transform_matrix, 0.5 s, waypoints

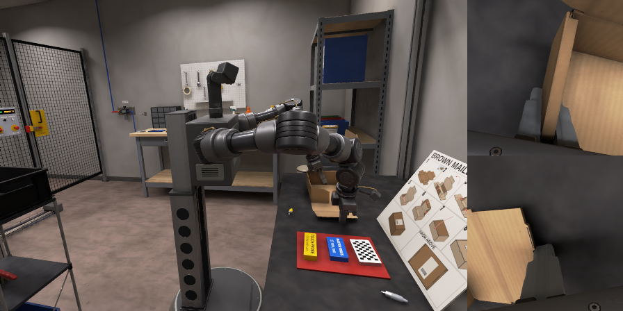R 545 -277 17, 2 31 -95, -6 -95 -31, 0. L 563 116 24, 41 -2 -91, -6 -100 -1, 9. Base. Camera 281 -1149 476, -13 96 -24, 99 13 -5
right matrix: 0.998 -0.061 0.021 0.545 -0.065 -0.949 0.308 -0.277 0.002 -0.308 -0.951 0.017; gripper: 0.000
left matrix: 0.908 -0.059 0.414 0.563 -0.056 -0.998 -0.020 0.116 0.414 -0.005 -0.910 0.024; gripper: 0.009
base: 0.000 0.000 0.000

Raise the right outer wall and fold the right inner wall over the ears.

right matrix: 0.997 -0.067 0.030 0.544 -0.073 -0.927 0.369 -0.250 0.003 -0.370 -0.929 0.048
left matrix: 0.903 -0.057 0.427 0.563 -0.054 -0.998 -0.018 0.116 0.427 -0.007 -0.904 0.020; gripper: 0.000
